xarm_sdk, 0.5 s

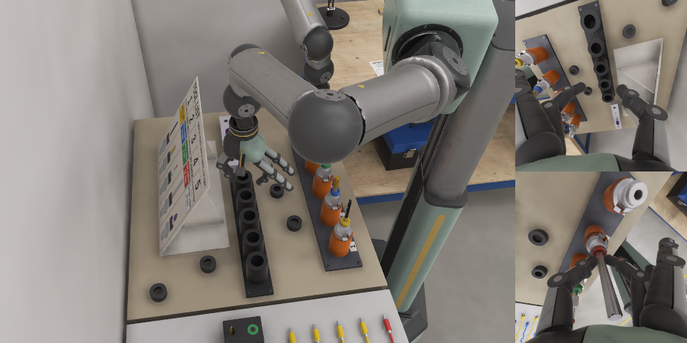R 257 -24 1020, -9 -10 -99, -61 -78 13, 7, tips 0 -14 145, 23 87 141, 0 11 147, -23 79 145. L 416 282 1135, -2 -1 -100, 100 0 -2, 46, tips 0 33 145, 23 -103 129, 0 -31 147, -23 -102 129. Base. Camera 289 984 1951, 9 -66 -74, -99 -15 1
right.set_servo_cartesian([257.3, -24.4, 1020.2, 172.4, 0.7, -38.0])
right.set_gripper_position(50)
right.move_thumb(0.0, -13.8, 144.6)
right.move_index(23.0, 87.2, 141.1)
right.move_middle(0.0, 11.3, 146.6)
right.move_ring(-23.0, 78.8, 145.1)
left.set_servo_cartesian([416.0, 281.6, 1135.4, -179.1, 0.3, 89.8])
left.set_gripper_position(312)
left.move_thumb(0.0, 32.7, 145.1)
left.move_index(23.0, -102.7, 129.1)
left.move_middle(0.0, -31.2, 146.7)
left.move_ring(-23.0, -102.1, 129.1)
base.move(0.0, 0.0, 0.0)

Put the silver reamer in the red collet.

right.set_servo_cartesian([257.8, -24.4, 1032.9, 172.4, 0.7, -38.0])
right.set_gripper_position(110)
right.move_thumb(0.0, -20.0, 144.8)
right.move_index(23.0, 88.2, 140.1)
right.move_middle(0.0, 17.9, 146.7)
right.move_ring(-23.0, 80.8, 144.1)
left.set_gripper_position(311)
left.move_thumb(0.0, 32.3, 145.1)
left.move_index(23.0, -102.6, 129.2)
left.move_middle(0.0, -31.7, 146.2)
left.move_ring(-23.0, -101.8, 129.6)
base.move(-0.1, 0.1, 0.0)
